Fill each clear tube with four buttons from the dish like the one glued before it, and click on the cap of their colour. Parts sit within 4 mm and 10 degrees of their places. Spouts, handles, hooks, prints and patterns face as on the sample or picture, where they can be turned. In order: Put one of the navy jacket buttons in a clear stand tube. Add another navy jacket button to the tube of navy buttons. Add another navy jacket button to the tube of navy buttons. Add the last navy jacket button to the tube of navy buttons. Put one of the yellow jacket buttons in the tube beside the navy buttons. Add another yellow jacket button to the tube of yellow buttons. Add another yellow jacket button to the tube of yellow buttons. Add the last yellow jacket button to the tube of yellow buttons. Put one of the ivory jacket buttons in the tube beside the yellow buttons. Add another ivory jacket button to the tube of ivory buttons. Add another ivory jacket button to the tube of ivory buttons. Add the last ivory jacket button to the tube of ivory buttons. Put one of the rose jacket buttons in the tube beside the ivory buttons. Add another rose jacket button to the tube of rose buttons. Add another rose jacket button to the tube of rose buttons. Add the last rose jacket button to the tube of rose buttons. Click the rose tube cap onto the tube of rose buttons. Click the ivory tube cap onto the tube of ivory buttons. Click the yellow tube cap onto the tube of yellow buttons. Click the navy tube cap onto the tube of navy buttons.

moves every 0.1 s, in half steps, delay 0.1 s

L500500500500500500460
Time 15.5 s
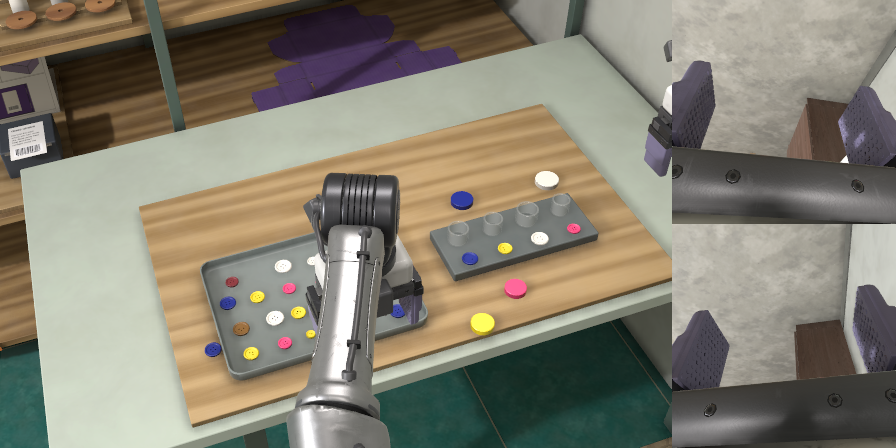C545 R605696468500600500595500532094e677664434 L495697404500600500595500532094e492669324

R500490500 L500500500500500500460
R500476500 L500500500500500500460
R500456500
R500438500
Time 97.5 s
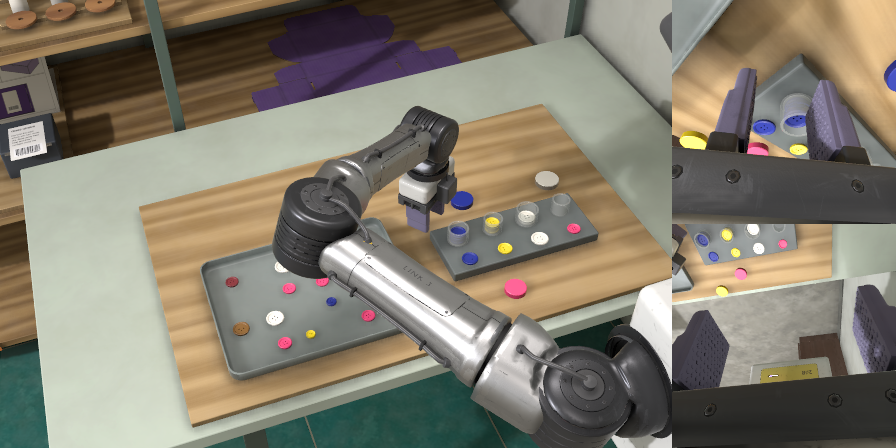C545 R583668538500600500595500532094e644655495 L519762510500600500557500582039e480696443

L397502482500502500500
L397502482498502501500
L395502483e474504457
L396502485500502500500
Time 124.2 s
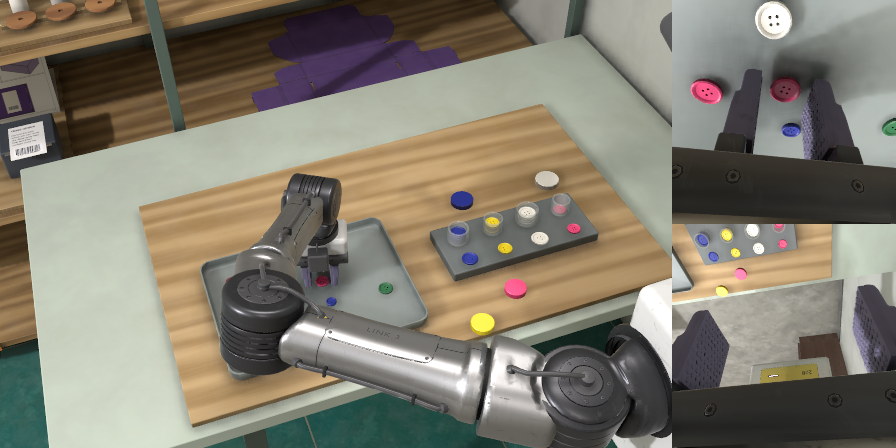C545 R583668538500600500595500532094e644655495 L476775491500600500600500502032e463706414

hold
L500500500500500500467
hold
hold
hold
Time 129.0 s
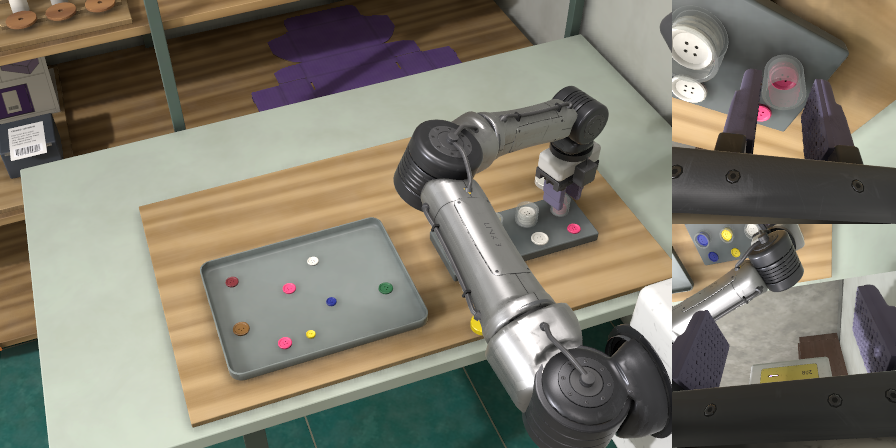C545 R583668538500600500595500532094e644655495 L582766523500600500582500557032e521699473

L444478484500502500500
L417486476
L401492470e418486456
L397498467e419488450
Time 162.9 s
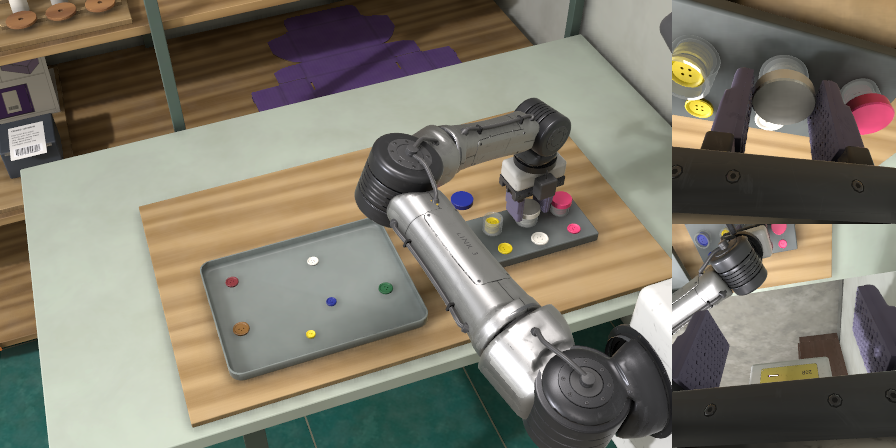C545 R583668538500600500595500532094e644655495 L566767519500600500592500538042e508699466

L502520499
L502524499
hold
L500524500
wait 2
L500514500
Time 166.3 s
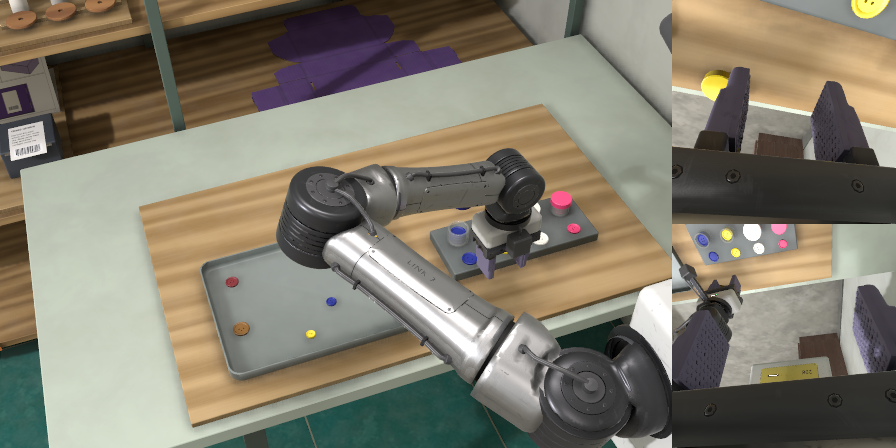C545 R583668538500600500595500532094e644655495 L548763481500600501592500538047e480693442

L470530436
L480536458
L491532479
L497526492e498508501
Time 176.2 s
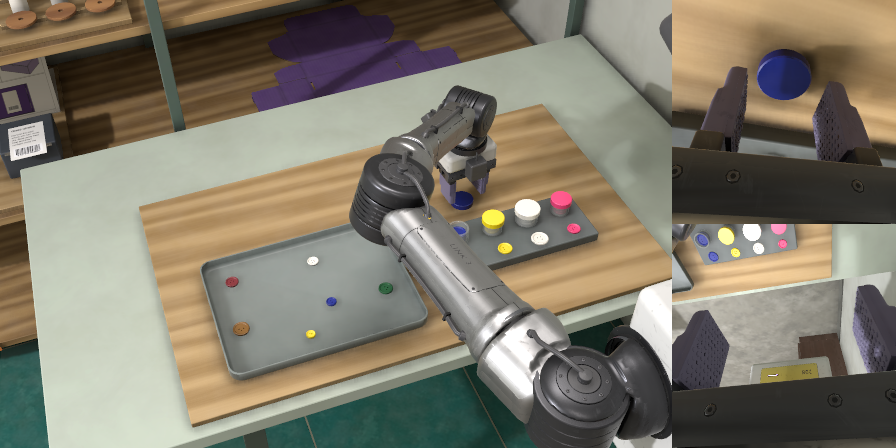C545 R583668538500600500595500532094e644656495 L541772537500600500592500538050e505707466

L498514501
L498528501
L500530500
L502522499
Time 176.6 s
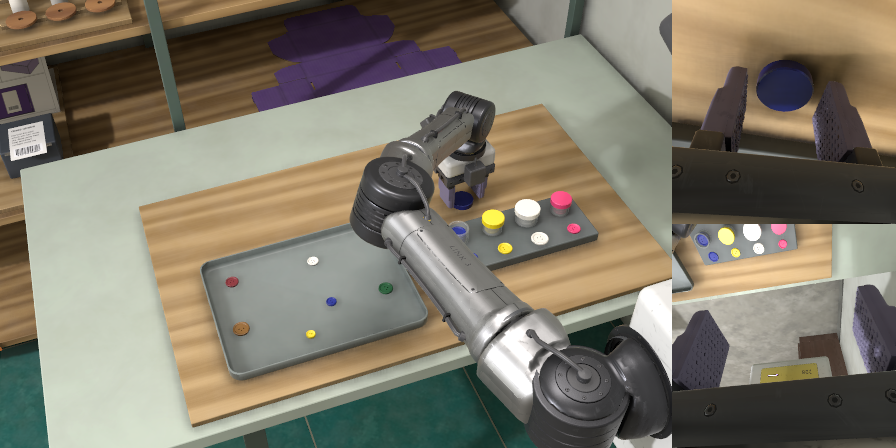C545 R583668538500600500595500532094e644656495 L540776537500600500592500538050e505709466

L501512502
hold
L500500500
L499500498500500500460
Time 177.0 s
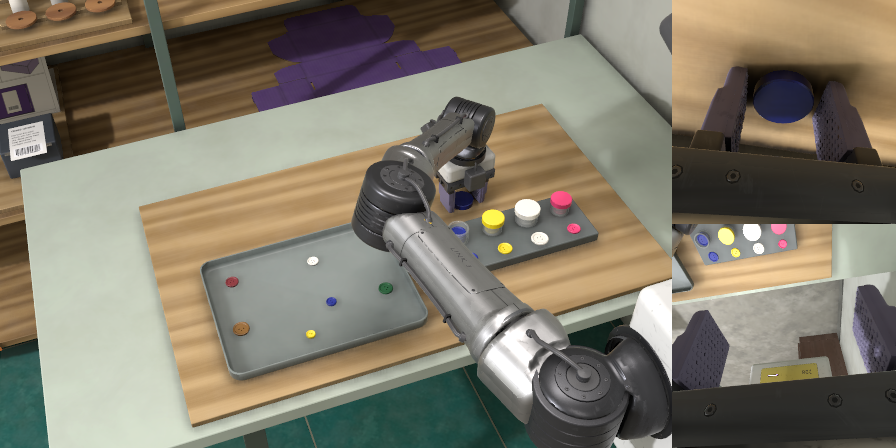C545 R583668538500600500595500532094e644656495 L540778537500600500592500538050e506711466

L500500500500500500460
L500500500500500500460
hold
hold
hold
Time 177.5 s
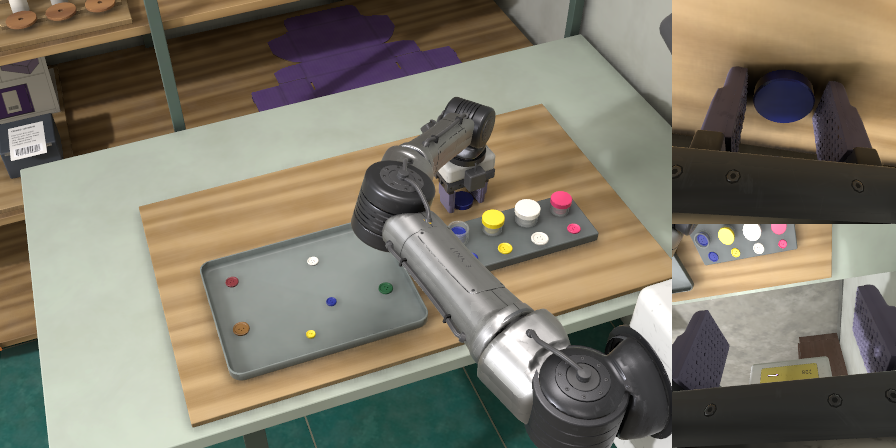C545 R583668538500600500595500532094e644656495 L540778537500600500592500538050e505711466

hold
L500500500500500500460
L500500500500500500490
L500500500500500500490
L500500500500500500490
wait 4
L500484500
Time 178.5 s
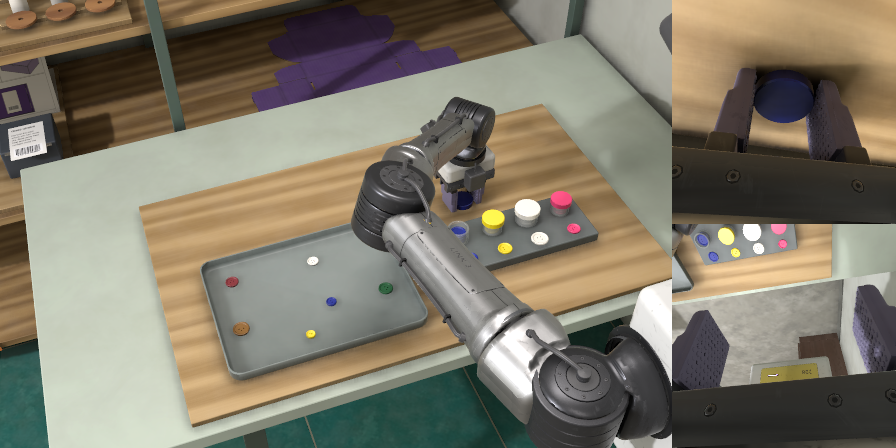C545 R583668538500600500595500532094e644656495 L540778537500600500592500538040e505711466

L501464497
L498440487e485456488
L493428471
L487438444
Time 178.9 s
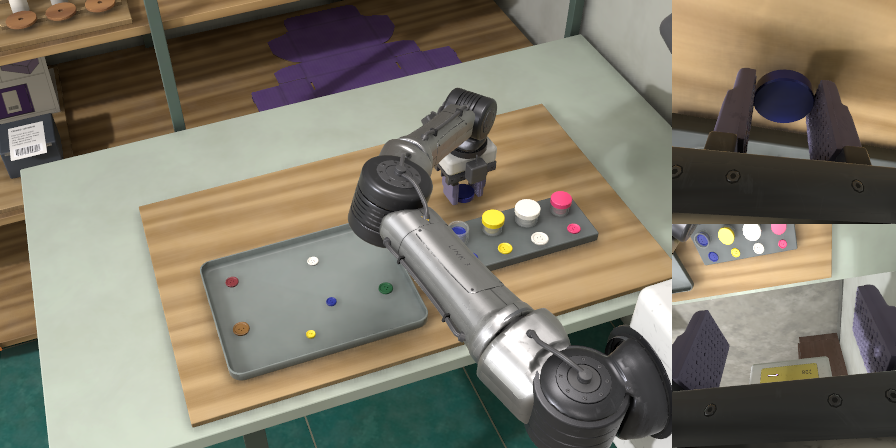C545 R583668538500600500595500532094e644656495 L541773536500600500592500538040e504706465

L485458419
L484480410
L484496415e444484448
L488506431e458490458
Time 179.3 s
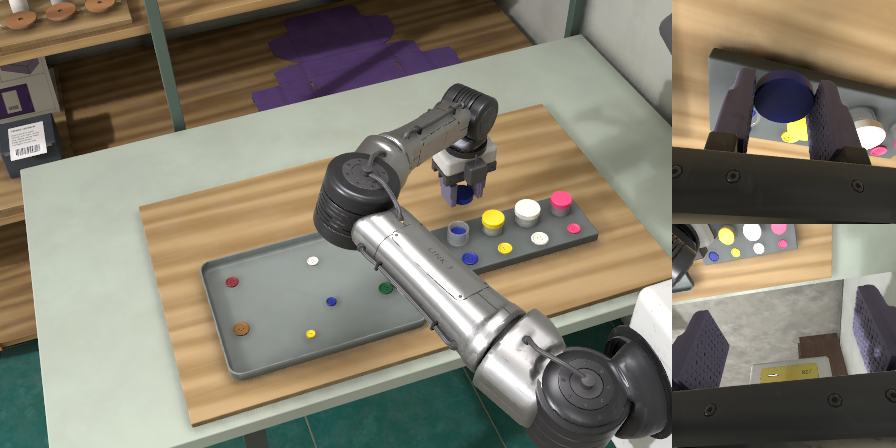C545 R583668538500600500595500532094e644656495 L537761521500600501592500538040e492698455

L490512449e471498471
L495516470e486502486
L497516488
L499512496
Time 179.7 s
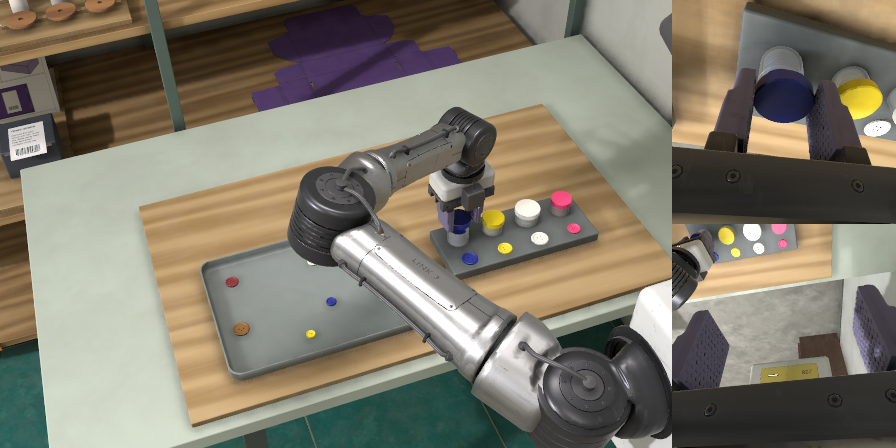C545 R583668538500600500595500532094e644656495 L535763509500600500592500538040e485697448

L500510500
hold
hold
hold
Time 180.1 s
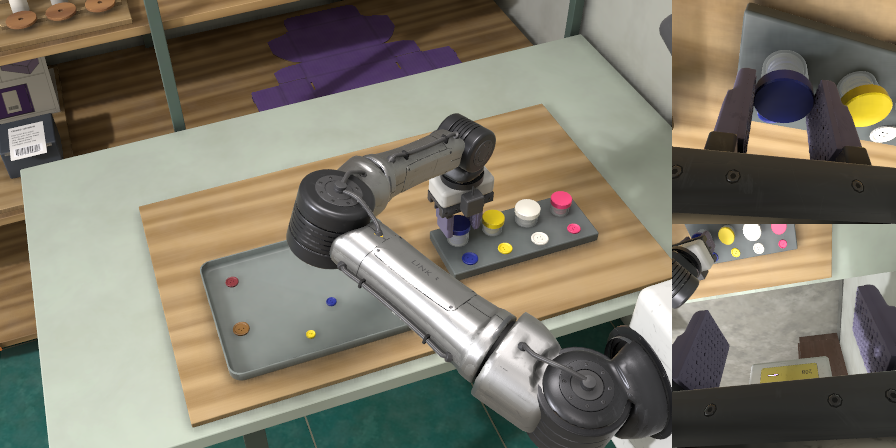C545 R583668538500600500595500532094e644656495 L535765508500600500592500538040e485698448

L500502500
L502504499
L502506499
L500508500
hold
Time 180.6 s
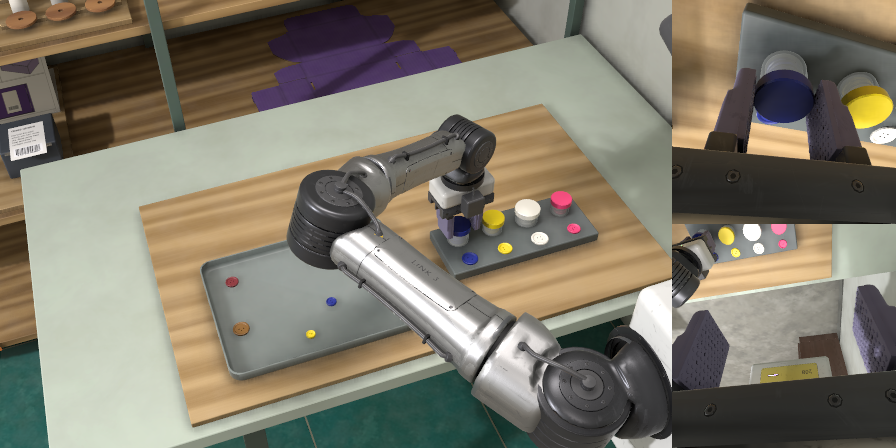C545 R583668538500600500595500532094e644656495 L535766508500600500592500538040e485698448

hold
hold
L500504500
L500510500
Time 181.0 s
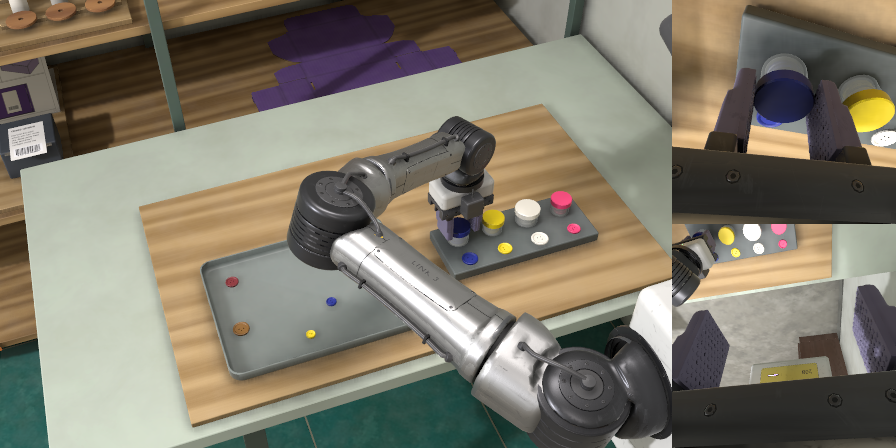C545 R583668538500600500595500532094e644656495 L535767508500600500592500538040e485698448

L500514500
L500516500
L502522499
L502526499
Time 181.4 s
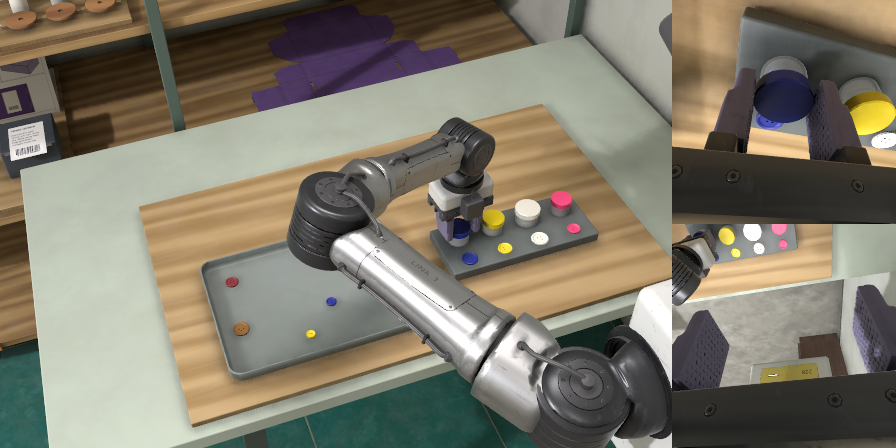C545 R582668538500600500595500532094e644656495 L535767509500600500592500538040e485699448

hold
L500524500
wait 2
L500514500
L500504500
L500500500
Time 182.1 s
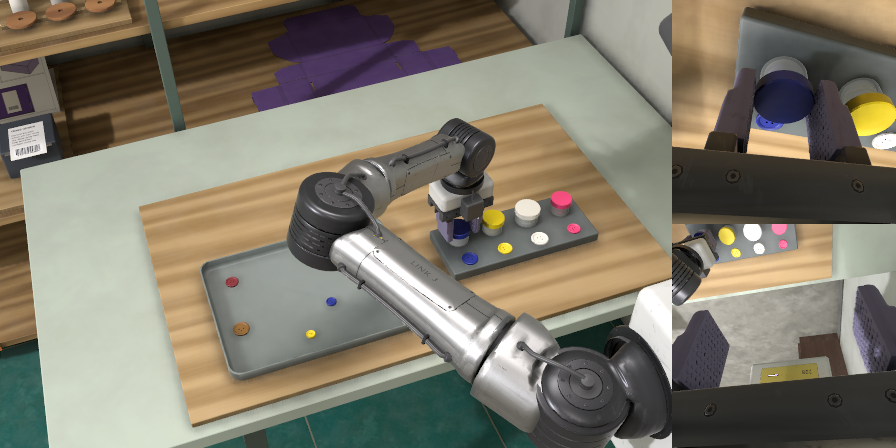C545 R583668538500600500595500532094e644656495 L535768509500600500592500538040e485699448

L500496500
L500494500
hold
hold
L500500500
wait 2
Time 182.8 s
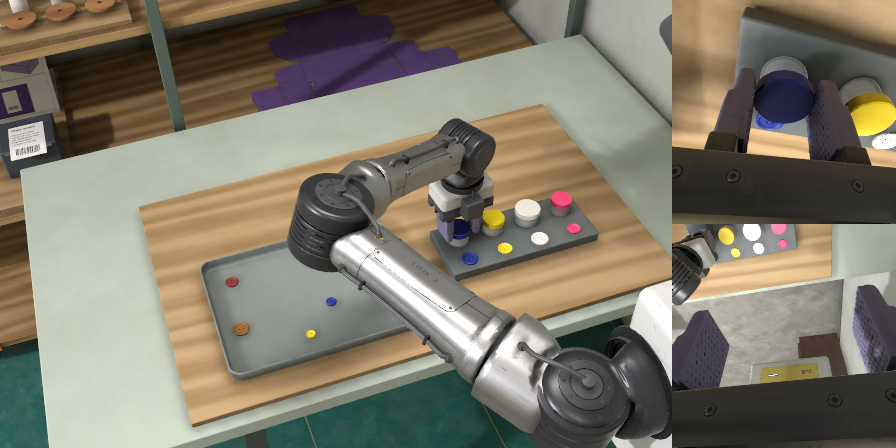C545 R583668538500600500595500532094e644656495 L535768508500600500592500538040e484699448

hold
L500500500500500500510
hold
hold
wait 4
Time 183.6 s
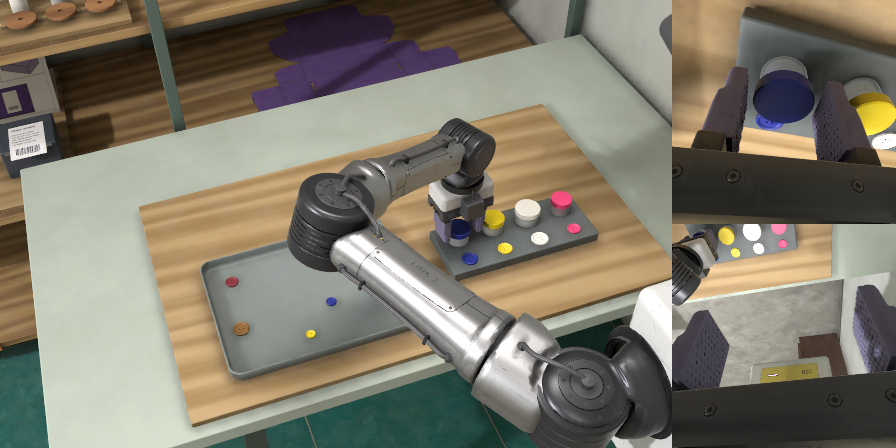C545 R583668538500600500595500532094e644656495 L535768508500600500592500538050e484699448

hold
L500482500
L500460500
L499438496
L501424490
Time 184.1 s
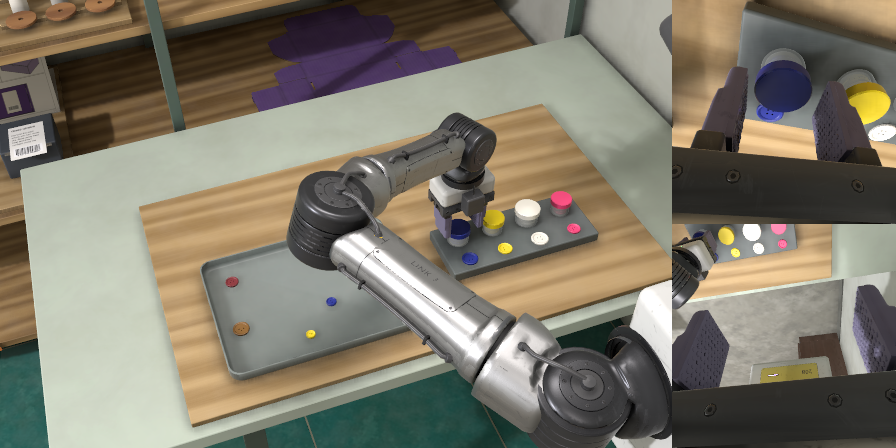C545 R583668538500600500595500532094e644656495 L535763508500600500592500538050e484697448

L502416484e494458480
L504420481e496456479
L504432481e497462481
L502446482e497472485
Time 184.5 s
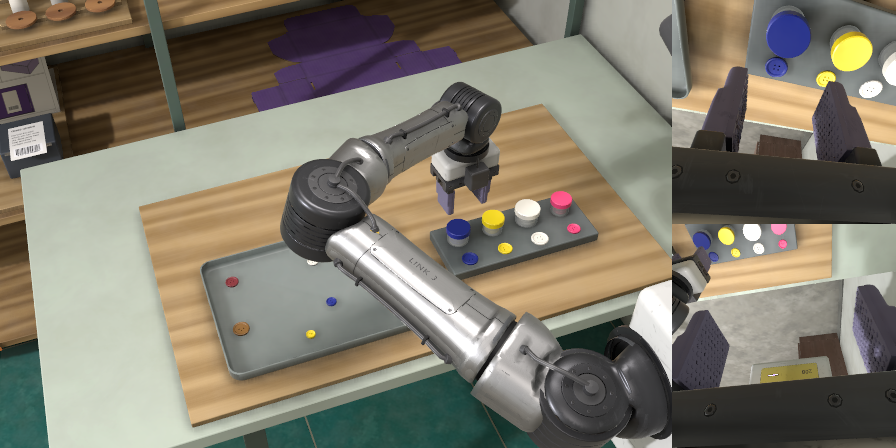C545 R583668538500600500595500532094e644656495 L536746505500600501592500538050e483689444

L501462487e498482489
L500478493e497490492
L501490497e501494497
hold
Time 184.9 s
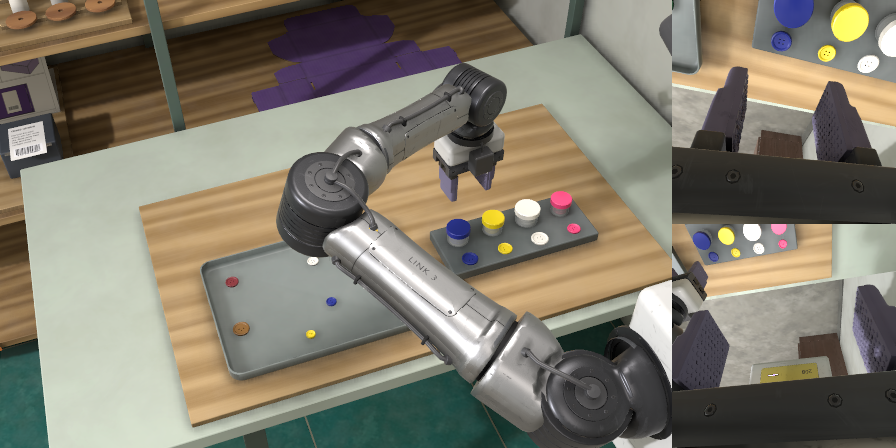C545 R583668538500600500595500532094e644656495 L536737502500600500592500538050e483684441

hold
L500500500
hold
hold
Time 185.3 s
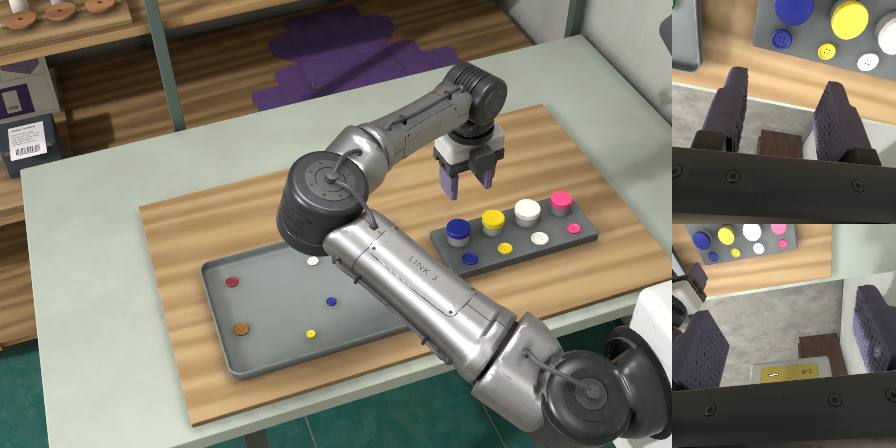C545 R583668538500600500595500532094e643656495 L536737502500600500592500538050e483684441

hold
hold
hold
hold
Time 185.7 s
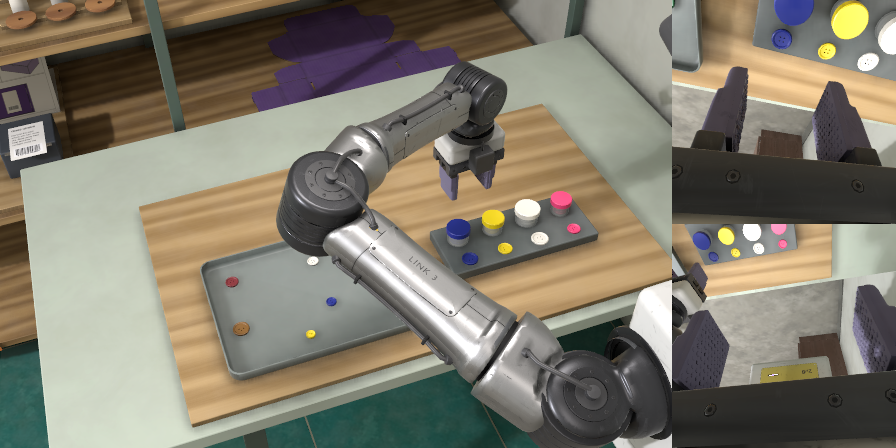C545 R583668538500600500595500532094e643656495 L536737502500600500592500538050e483684441

done
